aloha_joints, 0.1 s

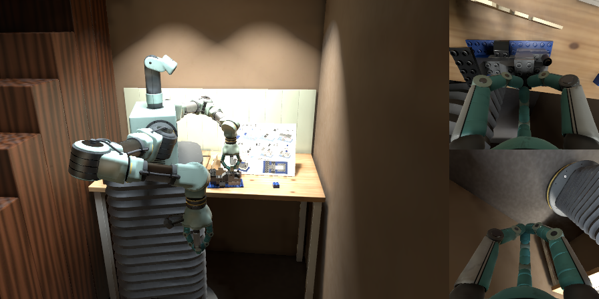R joints 68 124 -82 134 -115 87 83, 149 -518 170, 1 -1 -100, 14 99 0, 0, tips 0 -6 146, 7 6 146, -6 6 147. L joints 82 58 -100 127 -130 91 69, 374 250 84, 0 -5 -100, 90 43 -2, 10, tips 0 14 133, 9 -5 133, -12 -6 133. Torso joints 409. Base. Camera 107 -1402 810, 13 93 -34, 99 -14 -1
[1.439, 1.008, -1.751, 2.223, -2.266, 1.596, 1.211, 0.07, 0.000, 0.014, 0.133, 0.009, -0.005, 0.133, -0.012, -0.006, 0.133, 1.182, 2.158, -1.435, 2.337, -2.001, 1.521, 1.457, 0.00, 0.000, -0.006, 0.146, 0.007, 0.006, 0.146, -0.006, 0.006, 0.147, 0.409, 0.000, 0.000, 0.000]

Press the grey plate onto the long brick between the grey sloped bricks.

[1.449, 0.992, -1.772, 2.227, -2.303, 1.630, 1.222, 0.01, 0.000, 0.009, 0.133, 0.005, -0.002, 0.133, -0.008, -0.004, 0.133, 1.182, 2.158, -1.435, 2.337, -2.001, 1.521, 1.456, 0.00, 0.000, -0.002, 0.145, 0.002, 0.004, 0.144, -0.002, 0.002, 0.145, 0.409, 0.000, 0.000, 0.000]
